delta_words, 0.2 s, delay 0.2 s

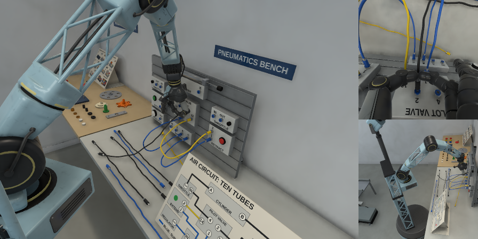R 27 538 1018, 16 98 15, -67 0 74, 0, tips 0 -12 159, 30 94 177, 0 9 161, -30 94 176. Base. Camera 769, 3 49 87, 100 -5 0

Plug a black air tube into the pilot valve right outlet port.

R right 3 down 1 away 2 tipaway 0t500518487m500472480 B500500500
